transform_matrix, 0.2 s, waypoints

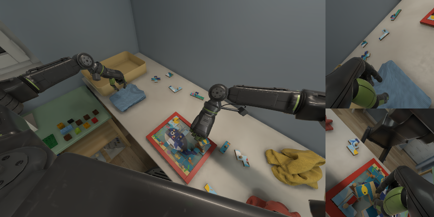R 325 -104 109, 0 0 -100, -96 30 0, 2, tips 15 33 124, 16 57 125, 7 44 71, -10 40 63, -21 39 57. L 505 381 145, -2 0 -100, -73 68 1, 15, tips 15 -26 125, 15 -67 126, 6 -44 74, -10 -40 66, -22 -39 59. Base. Camera 94 19 606, 57 14 -81, 24 -97 0
right matrix: -0.295 -0.955 -0.001 0.325 -0.955 0.295 -0.002 -0.104 0.002 0.000 -1.000 0.109; gripper: 0.002; thumb: 0.015 0.033 0.124; index: 0.016 0.057 0.125; middle: 0.007 0.044 0.071; ring: -0.010 0.040 0.063; little: -0.021 0.039 0.057
left matrix: -0.678 -0.735 -0.016 0.505 -0.735 0.678 0.003 0.381 0.008 0.014 -1.000 0.145; gripper: 0.015; thumb: 0.015 -0.026 0.125; index: 0.015 -0.067 0.126; middle: 0.006 -0.044 0.074; ring: -0.010 -0.040 0.066; little: -0.022 -0.039 0.059
base: 0.000 0.000 0.000

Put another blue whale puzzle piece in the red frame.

right matrix: -0.126 -0.992 -0.005 0.291 -0.992 0.126 0.005 -0.055 -0.004 0.005 -1.000 0.098; gripper: 0.000; thumb: 0.015 0.036 0.124; index: 0.016 0.054 0.124; ring: -0.010 0.041 0.063
left matrix: -0.437 -0.899 -0.010 0.522 -0.900 0.437 0.004 0.421 0.001 0.011 -1.000 0.154; index: 0.015 -0.068 0.126; little: -0.021 -0.039 0.059
